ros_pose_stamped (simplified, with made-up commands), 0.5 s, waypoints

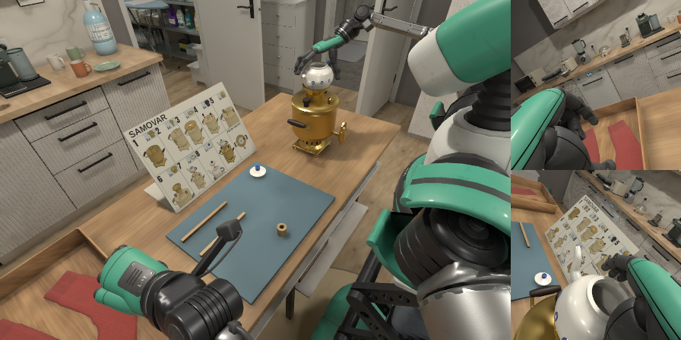R 500 -347 301, 2 30 -95, 73 64 22, 96, tips 14 -25 116, 21 118 116, 3 118 118, -13 118 115, -28 115 94. L 413 455 280, 49 -10 -86, -85 -25 -46, 32, tips 16 -14 124, 15 -79 126, 6 -44 74, -10 -40 66, -21 -39 60. Base. Camera 95 520 699, 48 -59 -65, -80 -59 -6
right_pose: {position: {x: 0.4998, y: -0.3473, z: 0.3012}, orientation: {x: -0.398, y: -0.905, z: -0.144, w: 0.050}}
right_gripper: {position: 0.0960}
right_thumb: {thumb_x: 0.0141, thumb_y: -0.0249, thumb_z: 0.1160}
right_index: {index_x: 0.0209, index_y: 0.1182, index_z: 0.1161}
right_middle: {middle_x: 0.0035, middle_y: 0.1182, middle_z: 0.1183}
right_ring: {ring_x: -0.0128, ring_y: 0.1185, ring_z: 0.1147}
right_little: {little_x: -0.0283, little_y: 0.1148, little_z: 0.0945}
left_pose: {position: {x: 0.4127, y: 0.4549, z: 0.2796}, orientation: {x: -0.755, y: 0.602, z: -0.232, w: 0.119}}
left_gripper: {position: 0.0320}
left_thumb: {thumb_x: 0.0156, thumb_y: -0.0144, thumb_z: 0.1241}
left_index: {index_x: 0.0153, index_y: -0.0791, index_z: 0.1258}
left_middle: {middle_x: 0.0062, middle_y: -0.0437, middle_z: 0.0741}
left_ring: {ring_x: -0.0098, ring_y: -0.0403, ring_z: 0.0662}
left_little: {little_x: -0.0214, little_y: -0.0393, little_z: 0.0597}
base: {forward: 0.0000, left: 0.0000, turn_left: 0.000}

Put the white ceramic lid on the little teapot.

right_pose: {position: {x: 0.4997, y: -0.3472, z: 0.3759}, orientation: {x: -0.398, y: -0.905, z: -0.144, w: 0.050}}
right_thumb: {thumb_x: 0.0140, thumb_y: -0.0250, thumb_z: 0.1160}
right_index: {index_x: 0.0209, index_y: 0.1177, index_z: 0.1169}
right_middle: {middle_x: 0.0036, middle_y: 0.1183, middle_z: 0.1183}
right_ring: {ring_x: -0.0127, ring_y: 0.1185, ring_z: 0.1147}
right_little: {little_x: -0.0282, little_y: 0.1152, little_z: 0.0939}
left_pose: {position: {x: 0.4127, y: 0.4551, z: 0.2795}, orientation: {x: -0.755, y: 0.602, z: -0.232, w: 0.119}}
left_gripper: {position: 0.0322}
left_thumb: {thumb_x: 0.0155, thumb_y: -0.0141, thumb_z: 0.1241}
left_index: {index_x: 0.0153, index_y: -0.0790, index_z: 0.1258}
left_middle: {middle_x: 0.0062, middle_y: -0.0437, middle_z: 0.0740}
left_ring: {ring_x: -0.0099, ring_y: -0.0402, ring_z: 0.0654}
left_little: {little_x: -0.0209, little_y: -0.0392, little_z: 0.0590}
